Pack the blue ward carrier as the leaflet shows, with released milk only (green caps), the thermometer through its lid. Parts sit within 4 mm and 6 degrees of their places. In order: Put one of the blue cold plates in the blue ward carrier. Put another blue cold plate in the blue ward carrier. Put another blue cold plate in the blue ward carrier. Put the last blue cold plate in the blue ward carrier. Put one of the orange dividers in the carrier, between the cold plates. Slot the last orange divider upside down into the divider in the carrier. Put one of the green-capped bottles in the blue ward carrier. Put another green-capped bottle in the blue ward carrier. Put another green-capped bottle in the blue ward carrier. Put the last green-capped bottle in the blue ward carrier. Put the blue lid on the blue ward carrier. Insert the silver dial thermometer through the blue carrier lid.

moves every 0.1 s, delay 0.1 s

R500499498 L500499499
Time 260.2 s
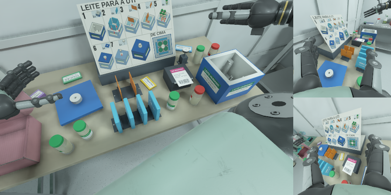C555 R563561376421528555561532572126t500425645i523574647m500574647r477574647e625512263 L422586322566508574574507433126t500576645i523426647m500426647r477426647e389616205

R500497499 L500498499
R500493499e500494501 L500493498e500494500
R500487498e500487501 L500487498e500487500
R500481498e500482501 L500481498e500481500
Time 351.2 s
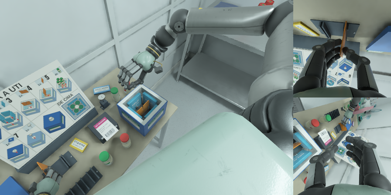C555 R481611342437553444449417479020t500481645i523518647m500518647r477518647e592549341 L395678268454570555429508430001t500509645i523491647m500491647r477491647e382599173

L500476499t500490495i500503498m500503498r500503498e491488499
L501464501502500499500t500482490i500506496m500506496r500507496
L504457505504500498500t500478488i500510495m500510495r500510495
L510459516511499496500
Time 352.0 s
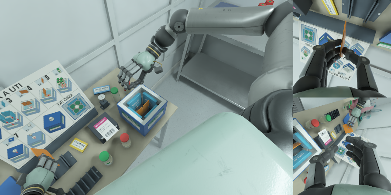C555 R481611342437553444449417478020t500481645i523518647m500518647r477518647e592549341 L401655280460560570433533433000t500507644i523492646m500492646r477492646e381598174

L531494539529500483500e513525516
L532492534529501481500e513522516
L532491530527501479500
L533492525525503478500
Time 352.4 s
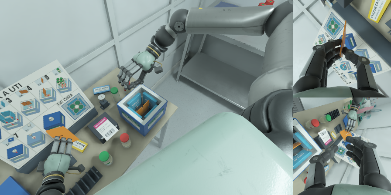C555 R481611342437553444449417479020t500481645i523518647m500518647r477518647e592549341 L416651299472530591452578459000t500507644i523492646m500492646r477492646e389611181

L532491521525504478500
L531490517524504477500
L531490514522505475500
R500499499 L531490510522507475500e519517514
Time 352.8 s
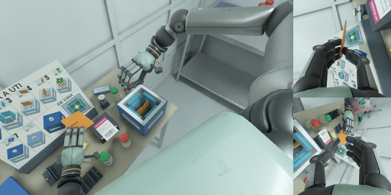C555 R481611342437553444449417479020t500481645i523518647m500518647r477518647e592549341 L429647308482507598477597489000t500507644i523492646m500492646r477492646e396618185

L529491507521508475500
L528491504520508474500
L528491501520509474500
L528490499519510474500
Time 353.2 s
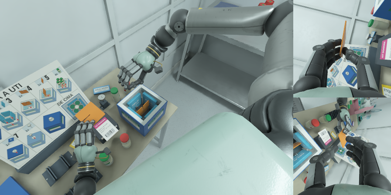C555 R481611342437553444449417479020t500481645i523518647m500518647r477518647e592549341 L443642312490479597521595523000t500507644i523492646m500492646r477492646e408628190

L529488500518510475500
L533481509514508480500e530515519
L536476517509505487500r500511495e526512525
L530477519505503494500
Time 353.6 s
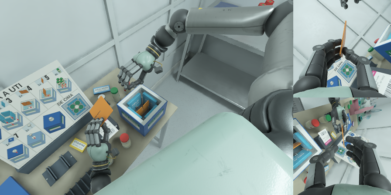C555 R481611342437553444449417478020t500481645i523518647m500518647r477518647e592549341 L455636314492461592552577537000t500507644i523492646m500492646r477492646e418633195

L520484514502501498500
L509491506
L502496500
hold
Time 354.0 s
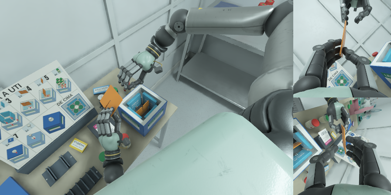C555 R481611342437553444449417479020t500481645i523518647m500518647r477518647e592549340 L465629320491457590557572540000t500507644i523492646m500492646r477492646e424635201

hold
hold
hold
L499500499
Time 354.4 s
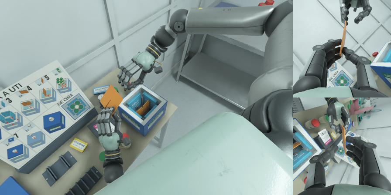C555 R481611342437553444449417478020t500481645i523518647m500518647r477518647e592549341 L465629320492457590557572540000t500507644i523492646m500492646r477492646e425635201

L498500498
hold
hold
hold
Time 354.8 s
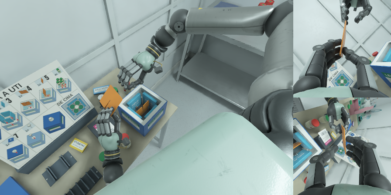C555 R481611342437553444449417479020t500481645i523518647m500518647r477518647e592549341 L464629320492457590557572540000t500507644i523492646m500492646r477492646e424635201

hold
R491501493500501501500
R482503488500502502500
R480506485
R482509486
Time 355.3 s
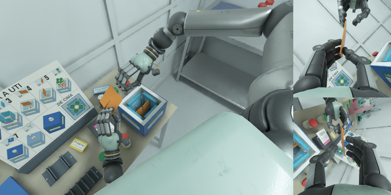C555 R478612340435552445450416479020t500481645i523518647m500518647r477518647e591550341 L464629320492457590557572540000t500507644i523492646m500492646r477492646e424635201

R485510487
R488509488t500502500i500498500m500497500r500498500
R493504492t500505500i500495500m500494500r500495500
Rt500505500i500495500r500495500
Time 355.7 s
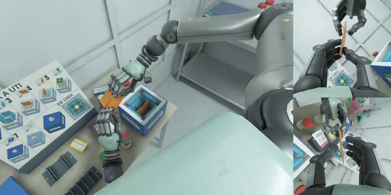C555 R471617335435552445450416480018t500481645i523517647m500517647r477517647e587553344 L464629320492457590557572540000t500507644i523492646m500492646r477492646e424635201

Rt500505500i500495500m500494500r500495500
Rt500505500i500494500m500494500r500495500
Rt500505500i500495500m500494500r500495500
Rt500505500i500494500m500494500r500495500
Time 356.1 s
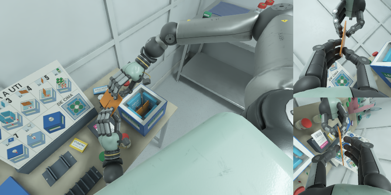C555 R470617335435552445450416480007t500486645i523512647m500511647r477512647e587553344 L464629320492457590557572540000t500507644i523492646m500492646r477492646e424635201

Rt500505500i500494500m500495500r500495500
Rt500503499i500498499m500497499r500498499 Lt500486493i500508496m500508496r500508496
Rt500511494i500496497m500494496r500495497 Lt500495498i500503499m500503499r500503499
Rt500518490i500492496m500490495r500492496 Lt500501500i500499500m500499500r500499500
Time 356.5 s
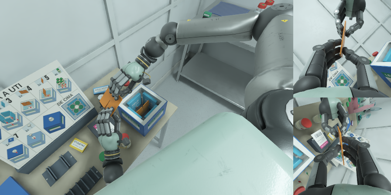C555 R470617335435552445450416480000t500489646i523507647m500507647r477507647e587553344 L464629320492457590557572540000t500507644i523492646m500492646r477492646e424635201

Rt500520488i500491495m500489494r500491495
Rt500519490i500490496m500488495r500490496 Li500499500m500499500r500499500
Lt500500499m500499500r500499500
Lt500503500i500497500m500497500r500497500
Lt500508500i500493500m500494500r500494500
Lt500511500i500492500m500492500r500492500
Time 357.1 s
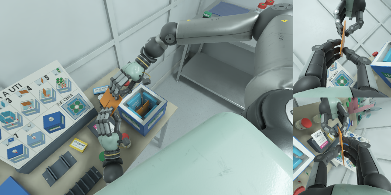C555 R470617335435552445450416480000t500491644i523506646m500506647r477507646e587553344 L464629320492457590557572540003t500510645i523489646m500489646r477490646e424635201

Lt500508500i500495500m500494500r500494500
Lm500497500
Li500499500
L500500497
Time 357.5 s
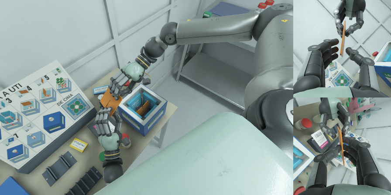C555 R470617335435552445450416480000t500491644i523506646m500506647r477507646e587553344 L464629320492457590557572540019t500519645i523483646m500482646r477482646e424635201

L501504488
R500500499 L501510478t500502500i500498500m500498500r500498500
R505501501504498497500 L500515468500501502500
R510503504509496493500 L498517466500502507500m500498500
